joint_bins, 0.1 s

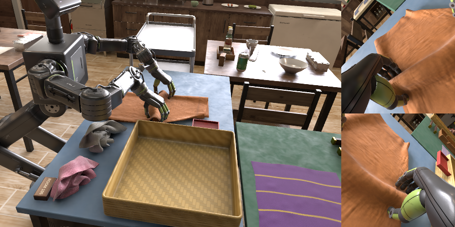R joints 95 44 -97 124 53 -82 87, 458 -129 17, 1 0 -100, 100 -4 1, 50, tips 15 16 124, 21 81 126, 4 81 125, -13 77 121, -28 79 110. L joints 79 37 -78 114 51 -80 62, 489 76 17, 1 0 -100, -97 25 -1, 50, tips 15 -15 124, 21 -80 125, 4 -81 125, -12 -77 122, -28 -79 109. Torso joints 242. Base. Camera 494 -1165 667, 3 85 -52, 100 0 5

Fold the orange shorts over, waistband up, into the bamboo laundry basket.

128 128 128 128 128 128 128 0 129 135 124 128 123 126 128 125 127 128 127 128 128 127 128 128 128 128 128 128 128 128 0 129 121 125 128 132 127 128 131 127 128 130 128 128 129 128 128 128 128 128
